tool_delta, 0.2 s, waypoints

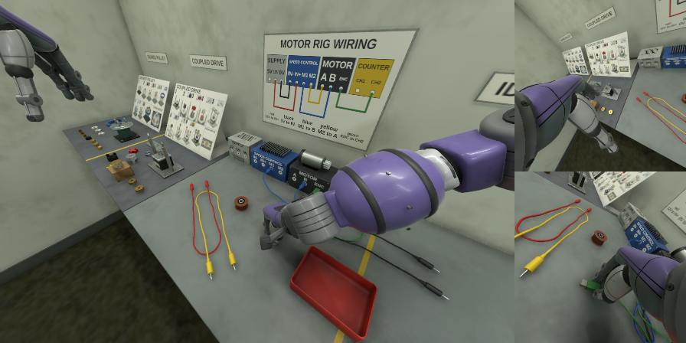R 42 428 282, -1 100 0, -32 0 95, 9, tips 13 30 125, 24 54 127, 6 54 125, -10 40 64. L -327 80 306, 0 100 0, 18 0 -98, 96, tips 15 12 123, 21 -106 124, 4 -106 125, -13 -107 122. Base. Camera 443, 0 59 81, 100 0 0

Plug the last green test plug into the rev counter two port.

R498499500500500500491t503517495i498492497m499496498r500500497 L500500500500500500500 B500500500
